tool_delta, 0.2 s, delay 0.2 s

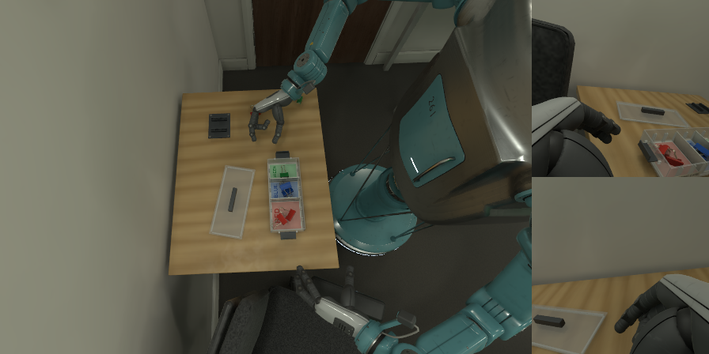R -13 664 351, -10 61 -78, -99 3 14, 28, tips 15 17 124, 15 76 126, 6 44 74. L 130 645 -10, -2 57 82, 100 0 3, 96, tips 15 12 123, 21 -106 124, 4 -106 125. Base. Camera 737, -1 94 33, 100 1 0

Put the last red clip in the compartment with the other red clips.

R447537429524506480501t500500500m500500500 L500500500 B500500500
